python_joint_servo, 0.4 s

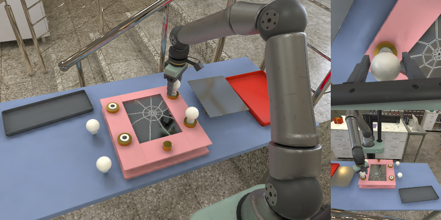R joints 16 39 26 92 -20 53 -21, 600 15 970, 0 0 -100, -60 80 0, 60. Torso joints 559. Base. Camera -72 414 1626, 62 -34 -71, -41 -91 8
arm.servo_j([0.286, 0.688, 0.448, 1.612, -0.351, 0.928, -0.358])
arm.gripper.move(0.060)
torso.move(0.559)
base.move(0.000, 0.000, 0.000)

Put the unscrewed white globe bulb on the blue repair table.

arm.servo_j([0.136, 0.656, 0.232, 1.611, -0.187, 0.901, 0.463])
torso.move(0.560)
